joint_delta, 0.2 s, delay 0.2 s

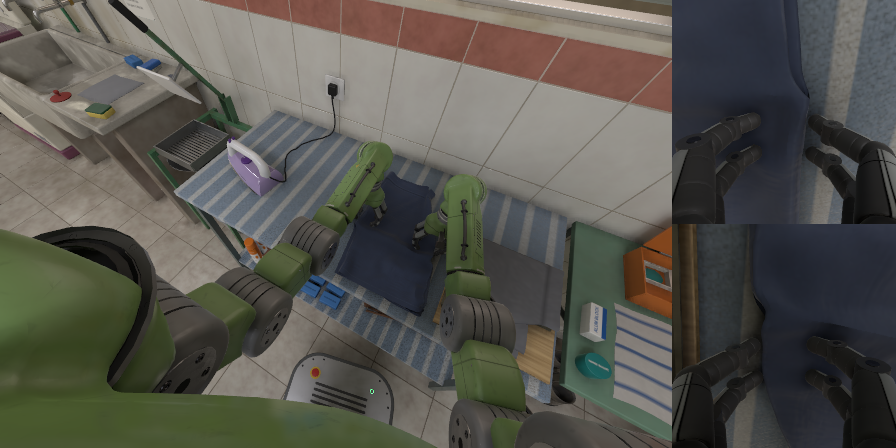R joints -4 4 57 38 46 -125 -39, 558 -158 838, -3 4 -100, 6 100 3, 44, tips 19 -30 147, 18 30 147, -18 30 147, -18 -31 147. L joints -14 31 29 36 43 -120 -49, 613 57 841, -4 -2 -100, 25 97 -3, 45, tips 18 31 146, 18 -31 146, -18 -31 147, -18 31 146. Torso joints 711. Base. Camera 102 19 1545, 53 15 -83, 27 -96 0

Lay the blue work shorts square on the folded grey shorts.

R498475502532482527485501t500500500i500501500m500500500r500500500 L502477509524498514489501t500500500i500500500m500500499r500500500 B500500500
